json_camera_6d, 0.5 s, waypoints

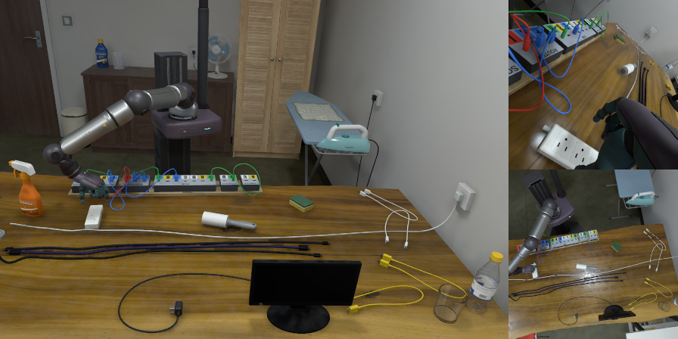R -627 120 1521, -7 90 43, 97 -3 23, 48, tips 15 3 125, 15 90 126, 6 43 74, -10 40 66, -21 39 60. Base. Camera 1647, 7 -90 -43
{"arm": {"position": [-0.627, 0.120, 1.521], "rotation": [-0.220, -0.439, 0.871, 0.973, -0.034, 0.229], "gripper": 0.048, "thumb": [0.015, 0.003, 0.125], "index": [0.015, 0.090, 0.126], "middle": [0.006, 0.043, 0.074], "ring": [-0.010, 0.040, 0.066], "little": [-0.021, 0.039, 0.060]}, "base": [0.000, 0.000, 0.000]}

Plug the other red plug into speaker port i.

{"arm": {"position": [-0.577, 0.044, 1.513], "rotation": [-0.114, -0.441, 0.890, 0.991, 0.013, 0.133], "gripper": 0.039, "thumb": [0.015, 0.009, 0.125], "index": [0.015, 0.084, 0.126], "middle": [0.006, 0.043, 0.074], "ring": [-0.010, 0.040, 0.065], "little": [-0.021, 0.039, 0.060]}, "base": [-0.001, 0.000, 0.000]}
